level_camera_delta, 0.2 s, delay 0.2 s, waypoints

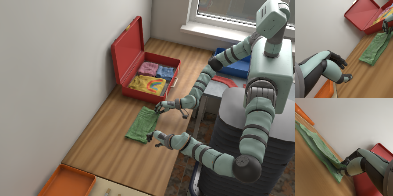R 106 1144 1161, -62 79 1, -79 -62 2, 0, tips 13 30 106, 18 42 105, 4 42 107. L 76 1028 845, -31 92 23, 74 38 -56, 25, tips 12 -20 104, 18 -59 105, 3 -58 105. Base. Camera 1171, 3 67 75, 100 -4 0

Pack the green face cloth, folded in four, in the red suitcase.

R497498502500500500502t500500499i499508500m499508498 L500500500t500499500i500500500m500500500 B500500500
